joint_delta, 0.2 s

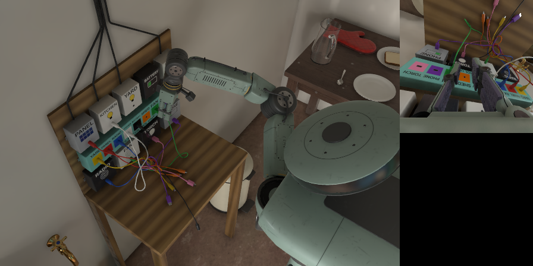R joints 64 110 -67 92 108 -98 16, 742 -105 259, 21 6 -97, -31 95 -1, 25. Torso joints 604. Base. Camera 81 568 1250, 39 -51 -77, -80 -60 0

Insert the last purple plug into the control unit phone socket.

R513466547573538478357500 B500500500
